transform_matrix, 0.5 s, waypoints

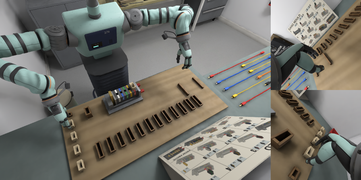R 505 -313 64, 0 0 -100, 100 0 0, 35, tips 13 7 105, 13 72 105, 5 36 62. L 509 299 166, -1 0 -100, -100 0 1, 35, tips 12 -16 104, 18 -63 106, 4 -64 106. Camera 864 -145 646, -53 26 -81, 45 89 -1
right matrix: -0.003 1.000 0.001 0.505 1.000 0.003 0.002 -0.313 0.002 0.001 -1.000 0.064; gripper: 0.035; thumb: 0.013 0.007 0.105; index: 0.013 0.072 0.105; middle: 0.005 0.036 0.062
left matrix: 0.005 -1.000 -0.007 0.509 -1.000 -0.005 -0.001 0.299 0.001 0.007 -1.000 0.166; gripper: 0.035; thumb: 0.012 -0.016 0.104; index: 0.018 -0.063 0.106; middle: 0.004 -0.064 0.106

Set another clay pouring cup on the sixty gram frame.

right matrix: -0.003 1.000 0.001 0.504 1.000 0.003 0.002 -0.312 0.002 0.001 -1.000 0.056; gripper: 0.027; thumb: 0.013 0.014 0.105; index: 0.013 0.064 0.105
left matrix: 0.004 -1.000 -0.006 0.509 -1.000 -0.004 -0.001 0.299 0.001 0.006 -1.000 0.166; gripper: 0.036
